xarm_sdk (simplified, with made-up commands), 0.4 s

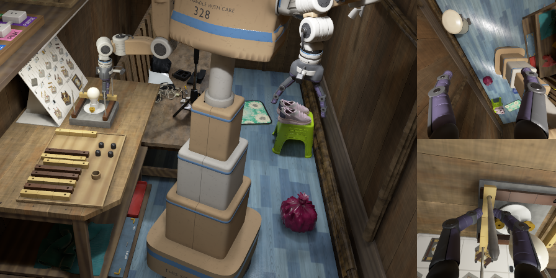R 79 -519 79, 1 -3 -100, 91 41 0, 14, tips 0 -14 145, 0 16 146. L 400 394 467, 0 0 -100, 0 -100 0, 126, tips 0 75 146, 0 -74 147. Base. Camera 1545 561 1113, -76 -29 -57, -41 91 7
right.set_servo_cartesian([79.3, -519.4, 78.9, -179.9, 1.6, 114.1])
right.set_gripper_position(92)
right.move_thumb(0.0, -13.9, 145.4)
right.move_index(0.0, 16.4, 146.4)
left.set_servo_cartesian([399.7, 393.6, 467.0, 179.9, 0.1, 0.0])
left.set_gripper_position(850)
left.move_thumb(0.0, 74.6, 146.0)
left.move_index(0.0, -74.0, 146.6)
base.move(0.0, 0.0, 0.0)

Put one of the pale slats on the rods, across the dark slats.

right.set_servo_cartesian([79.4, -519.5, 77.2, -179.8, 1.4, 114.1])
right.set_gripper_position(148)
right.move_thumb(0.0, -17.9, 145.0)
right.move_index(0.0, 20.7, 146.5)
left.set_servo_cartesian([399.8, 394.2, 466.8, 179.9, 0.1, 0.0])
base.move(-0.1, 0.0, 0.0)
